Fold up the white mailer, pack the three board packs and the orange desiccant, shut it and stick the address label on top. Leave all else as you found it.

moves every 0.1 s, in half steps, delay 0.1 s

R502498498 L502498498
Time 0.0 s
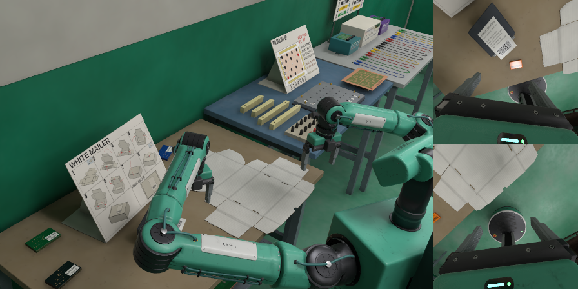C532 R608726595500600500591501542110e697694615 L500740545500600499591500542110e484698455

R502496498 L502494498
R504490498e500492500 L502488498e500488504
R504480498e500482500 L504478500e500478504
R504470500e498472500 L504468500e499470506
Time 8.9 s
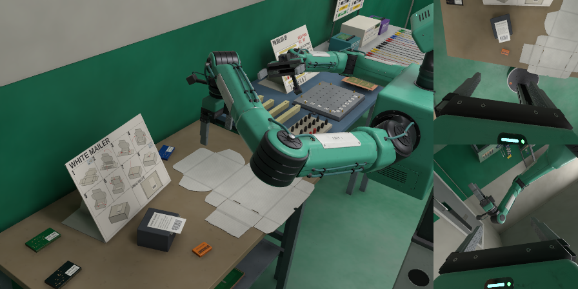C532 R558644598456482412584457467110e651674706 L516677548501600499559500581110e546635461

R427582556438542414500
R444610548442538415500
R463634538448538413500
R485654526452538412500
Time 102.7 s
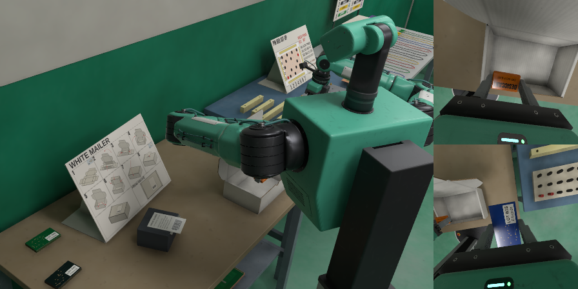C532 R613718682489599508559500581055e702674636 L565761621486599510559500581059e490689577

R502614496 L480496546
R502616496 L492498515
R502612496e493538491
R502600496
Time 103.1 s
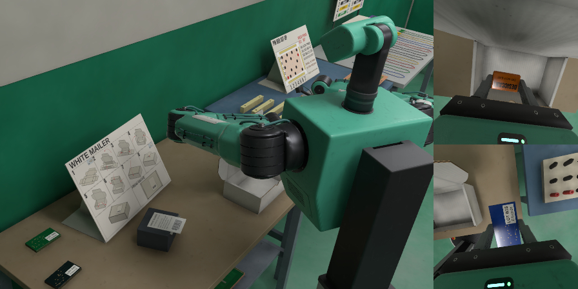C532 R614744682489599508559500581055e702684633 L562760630486599510559500581059e491687578

R500562498
R500526496
hold
hold
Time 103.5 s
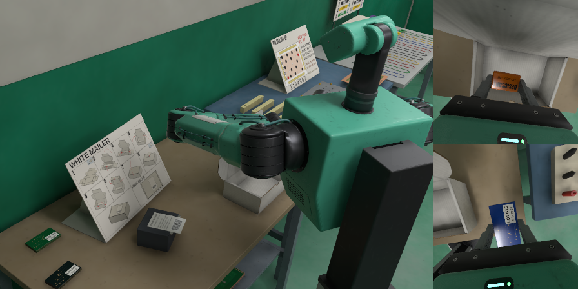C532 R614756682489599508559500581055e701689632 L562760630486598510559500581059e491687578

R498496498
hold
R498496498
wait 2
R502496496
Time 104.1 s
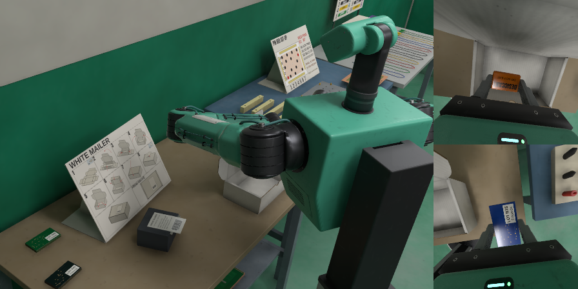C532 R614756682489599508559500581055e701689632 L562760630486599510559500581059e491687578

hold
hold
hold
L496526496
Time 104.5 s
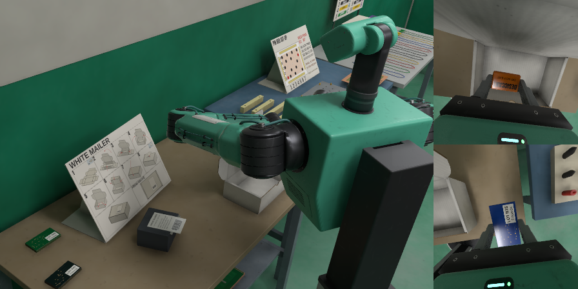C532 R615756682489599508559500581055e702689632 L562760630486598510559500581059e491687578

L495554495
L495568495
L496566498e515530496
L498570498e519532496
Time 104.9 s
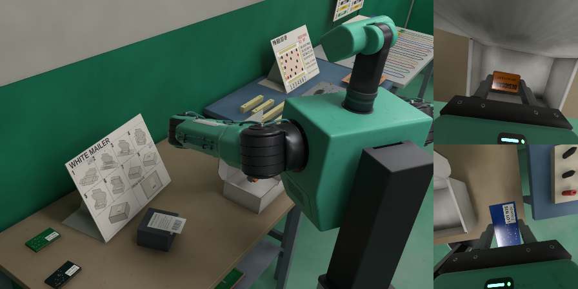C532 R615756682489599508559500581055e702689632 L561770630486599510559500581059e492693577

L498572498e521536494
L498562496e517532494
L498542498
R498496498 L498522498
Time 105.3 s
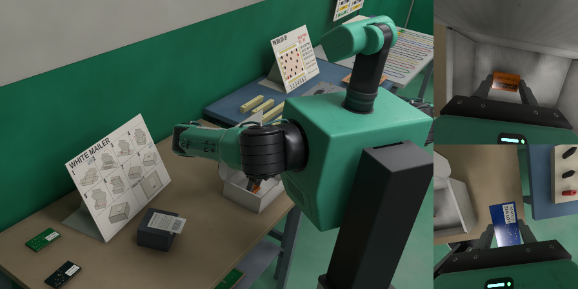C532 R615756682489599508559500581055e702689632 L561785630486599510559500581059e496699576

L500510498502500500512
hold
hold
hold
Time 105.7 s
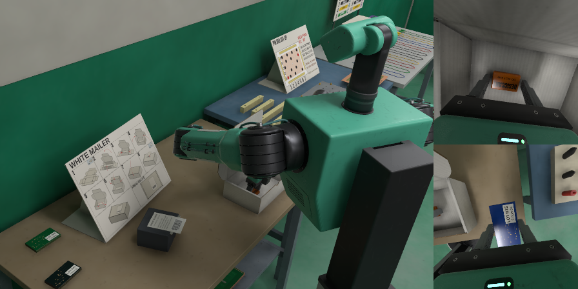C532 R615756682489599508559500581055e702689632 L561789630486598511559500581071e497701575

hold
L498490498
R493498493 L498476496
R465498470 L498438496
R436500444502498502500 L498400496e477450511
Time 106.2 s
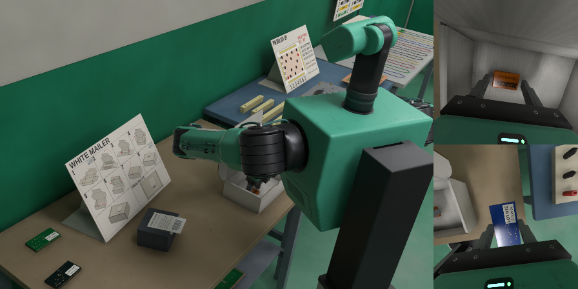C532 R613756681489599508559500581055e701689632 L561785629486598510559500581071e496700575

R421500432 L491384487e467440508
R419502432 L481394472498504500500e458446497
R419502434502500502500 L460432443498514500500e439460473
R419502434 L441470419500522500500e423472451
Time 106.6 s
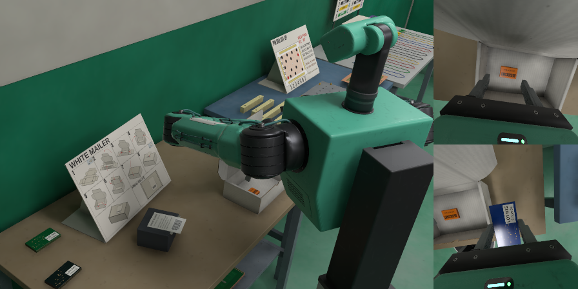C532 R597757667488599509559500581055e693693634 L558763626486598511561500579071e488689576

R419502432 L433492405500526500500
R419502432500498502500 L431504403498528500500
R421502434e435520508 L427506405498528500500
R429506439502500502500e435518506 L424506408498526502505
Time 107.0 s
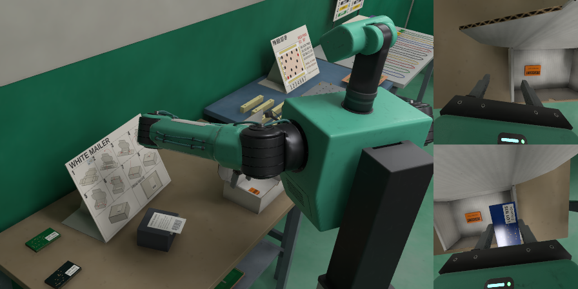C532 R579758653486599509558500581055e681699636 L544761606489598514576499566071e471685562

R456528461 L417504418500526502500
R486552484 L410504425500526500500e430466395
R500564498 L407502431498526500500e436460390
R502566500 L407500433498526500500e445460383
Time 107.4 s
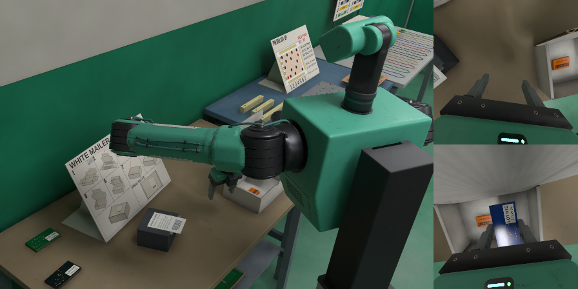C532 R571766647486598510558500581055e672703636 L525762589492598516587499549076e454679541

R502572498 L405500432500526500500e454458376
R502572498 L403500432500526502500
R502558498 L405502432500526502500
R504542498 L405502434500526500500
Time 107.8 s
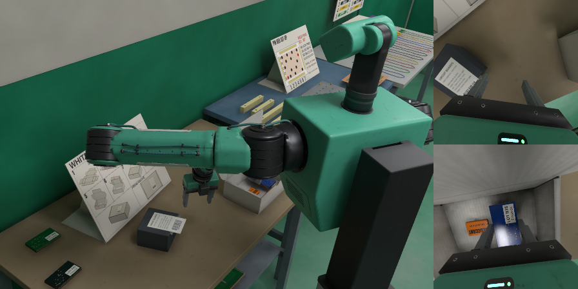C532 R571782647486599510558500581055e670709632 L504763575495598517595500531076e444670514

R502522498 L407500435500526500500
R502512498500500500512 L405500434500528502500
L405500434500528502500
L413500439500524500500
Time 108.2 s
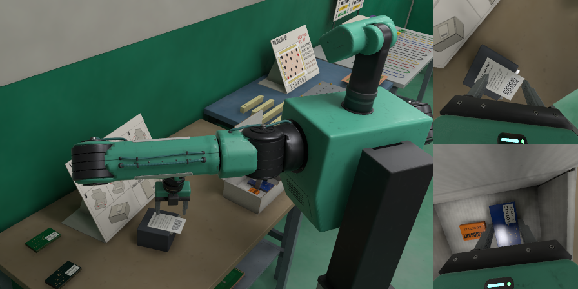C532 R571787647486599510558500581065e670712631 L483763560498598518599500511076e443663484

L446500461500514500500
L484498486500506502500
hold
hold
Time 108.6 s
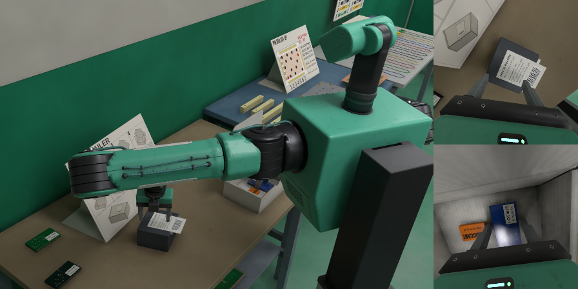C532 R571787647486599510558500581067e669712630 L473764554500598518600500501076e446661469

hold
hold
hold
hold
